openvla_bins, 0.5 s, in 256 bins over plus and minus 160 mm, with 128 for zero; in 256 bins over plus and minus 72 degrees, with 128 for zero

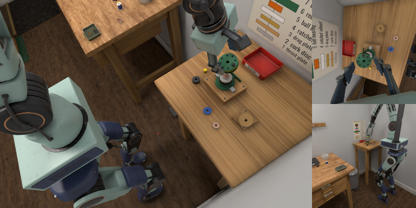R 204 -134 572, 47 23 85, -49 87 3, 70. Base. Camera 1479, -19 -45 -87

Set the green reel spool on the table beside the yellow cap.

134 130 138 127 129 128 129 128 128 128
